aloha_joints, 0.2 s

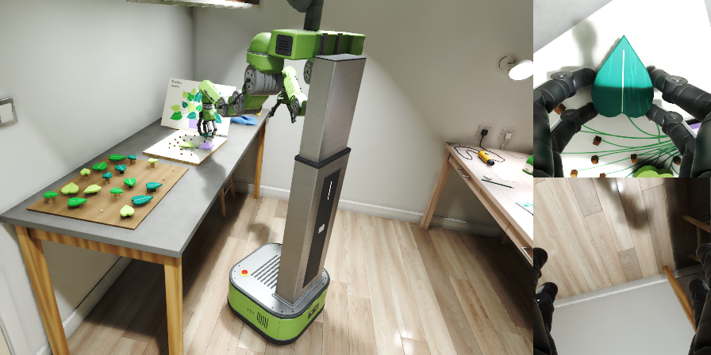R joints 36 -20 87 49 113 157 63, 410 -430 135, 0 1 -100, 97 24 0, 126, tips 18 -74 147, 18 74 147, -18 74 147, -18 -74 147. L joints -22 46 10 42 139 120 154, 627 -28 48, 0 0 -100, -99 12 0, 46, tips 19 31 146, 18 -30 146, -18 -30 146, -18 31 146. Torso joints 690. Base. Camera -693 1171 714, 53 -72 -45, -77 -63 10
[-0.392, 0.811, 0.166, 0.727, 2.420, 2.103, 2.694, 0.36, 0.019, 0.031, 0.146, 0.018, -0.030, 0.146, -0.018, -0.030, 0.146, -0.018, 0.031, 0.146, 0.620, -0.350, 1.519, 0.857, 1.966, 2.737, 1.105, 1.00, 0.018, -0.074, 0.147, 0.018, 0.074, 0.147, -0.018, 0.074, 0.147, -0.018, -0.074, 0.147, 0.690, 0.000, 0.000, 0.000]

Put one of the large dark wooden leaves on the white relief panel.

[-0.392, 0.819, 0.149, 0.719, 2.437, 2.075, 2.711, 0.24, 0.019, 0.029, 0.146, 0.018, -0.027, 0.145, -0.018, -0.026, 0.146, -0.018, 0.026, 0.146, 0.619, -0.348, 1.517, 0.856, 1.966, 2.737, 1.105, 1.00, 0.018, -0.074, 0.147, 0.018, 0.074, 0.147, -0.018, 0.074, 0.147, -0.018, -0.074, 0.147, 0.690, 0.000, 0.000, 0.000]
